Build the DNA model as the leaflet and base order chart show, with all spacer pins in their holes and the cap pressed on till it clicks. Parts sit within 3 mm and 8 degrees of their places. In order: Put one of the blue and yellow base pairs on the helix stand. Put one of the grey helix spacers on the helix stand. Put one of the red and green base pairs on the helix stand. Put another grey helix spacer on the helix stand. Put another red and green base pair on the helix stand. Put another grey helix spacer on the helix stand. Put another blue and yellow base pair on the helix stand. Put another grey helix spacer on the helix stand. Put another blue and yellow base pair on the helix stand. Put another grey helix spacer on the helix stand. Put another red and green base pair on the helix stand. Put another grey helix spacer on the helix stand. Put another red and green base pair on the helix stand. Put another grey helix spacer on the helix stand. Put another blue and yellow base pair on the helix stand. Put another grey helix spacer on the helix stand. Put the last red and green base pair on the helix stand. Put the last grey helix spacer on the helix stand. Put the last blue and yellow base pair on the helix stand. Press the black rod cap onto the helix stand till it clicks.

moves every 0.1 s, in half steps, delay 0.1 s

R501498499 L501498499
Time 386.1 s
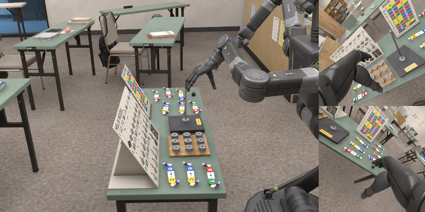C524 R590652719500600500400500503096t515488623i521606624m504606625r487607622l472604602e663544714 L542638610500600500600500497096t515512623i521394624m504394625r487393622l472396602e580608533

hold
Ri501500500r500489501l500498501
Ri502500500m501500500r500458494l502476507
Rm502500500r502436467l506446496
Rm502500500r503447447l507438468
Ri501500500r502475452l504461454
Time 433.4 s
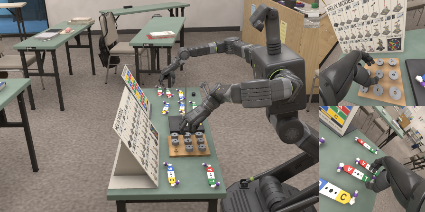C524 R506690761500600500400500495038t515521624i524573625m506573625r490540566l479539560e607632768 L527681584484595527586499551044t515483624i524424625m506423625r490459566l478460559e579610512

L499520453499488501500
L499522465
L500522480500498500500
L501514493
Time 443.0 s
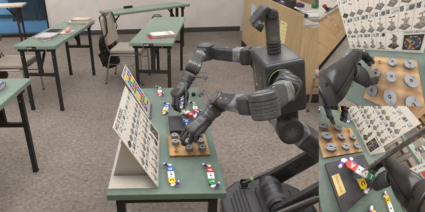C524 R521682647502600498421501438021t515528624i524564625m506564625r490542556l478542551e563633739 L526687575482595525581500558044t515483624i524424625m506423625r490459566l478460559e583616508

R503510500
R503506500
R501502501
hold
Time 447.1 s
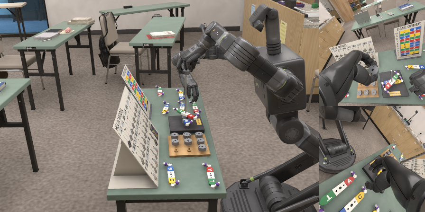C524 R537678674501600500545500411038t515520624i524573625m506573625r490540566l479539560e574635750 L527621628491595529596500529027t515475624i524434625m506433625r490457556l478458551e569580543

R506504509500460500500e479498481 L501504558e485488554
R506504506500460500500 L503520531e490498530
R507502504501462501500 L503524509e491506508
R508502503501460501500 L503518500e494506500
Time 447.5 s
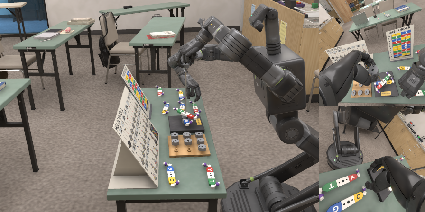C524 R538680676501600500569499428038t515520624i524573625m506573625r490540566l479539560e570635747 L527620641491595529596500529027t515475624i524434625m506433625r490457556l478458551e566577555

R506502506500460500500
R507504507500460500500
R507504507500460500500
R506504506500460500500 Lt501479494
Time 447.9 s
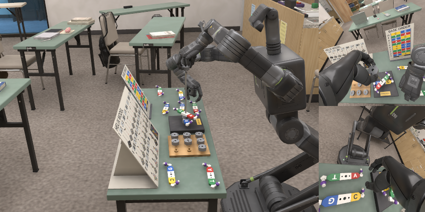C524 R539681677500600500587500451038t515520624i524573625m506573625r490540566l479539560e566636743 L527623641491595529596500529027t515475624i524434625m506433625r490457556l478458551e565578555

R506502506501462499500e483496480
R507502504501460501500e483480480
R506502503501460501500e485466484
R507502504500464500500e486464486 L503498497
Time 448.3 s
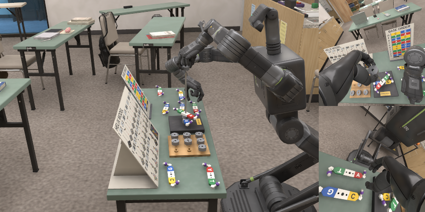C524 R540682679500600500598500482038t515520624i524573625m506573625r490540566l479539560e562632738 L527623641491595529596500529027t515475624i524434625m506433625r490457556l478458551e565578555

R508506509500470500500e492470491
R514518520500480500500e504480504
R520530528500490500500e514498517
R518534527
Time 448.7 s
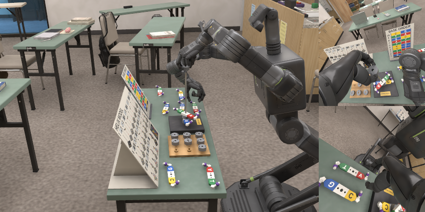C524 R542684681500600500600500500038t515520624i524573625m506573625r490540566l479539560e562628738 L527623641491595529596500529027t515475624i524434625m506433625r490457556l478458551e565578555

R511530517
R506516506
hold
hold
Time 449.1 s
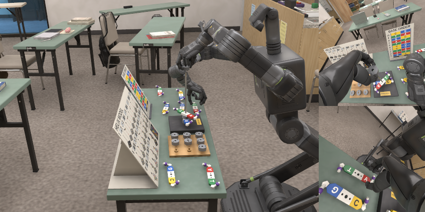C524 R544690685500600500600500501038t515520624i524573625m506573625r490540566l479539560e564631741 L527623641491595529596500529027t515475624i524434625m506433625r490457556l478458551e565578555

hold
R501498499
hold
R500498497
R501498496
R501498496
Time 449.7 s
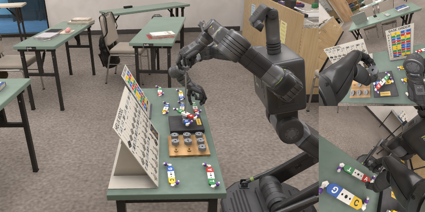C524 R544690685500600500600500501038t515520624i524573625m506573625r490540566l479539560e564631741 L527623641491595529596500529027t515475624i524434625m506433625r490457556l478458551e565578555

hold
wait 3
L503502497500496500500
L503506497500494500500
L501508499
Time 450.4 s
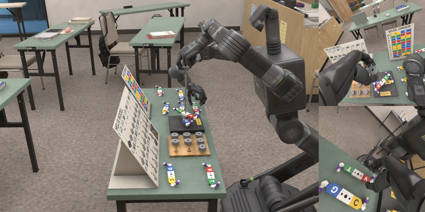C524 R544690685500600500600500501038t515520624i524573625m506573625r490540566l479539560e564631740 L527623641491595529595500530027t515475624i524434625m506433625r490457556l478458551e565578556

L501508499
L501508499
L503508497
L504508499
